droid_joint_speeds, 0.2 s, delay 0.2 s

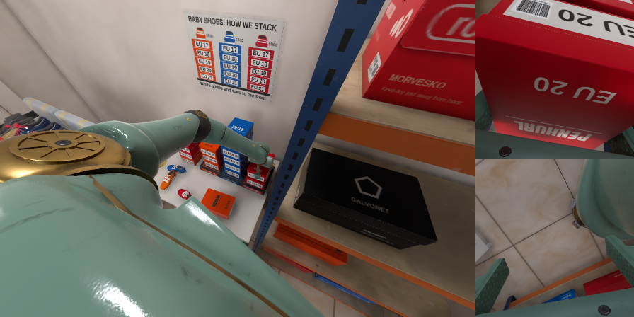R joints -10 19 -46 35 22 -15 35, 26 -310 561, 0 1 -100, 1 100 1, 110. L joints 64 32 -108 63 57 -45 92, 557 289 840, 44 11 -89, -26 96 -1, 98. Torso joints 474. Base. Head 41 50. Camera 86 50 1506, 48 42 -77, 65 -76 0

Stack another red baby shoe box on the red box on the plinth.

[0.00, 0.00, 0.00, 0.00, 0.00, 0.00, 0.00, 0.00, 0.00, 0.00, 0.00, -0.01, 0.00, 0.00, -0.01, 0.00, 0.000, 0.000, 0.000, 0.00, 0.00, 0.00]
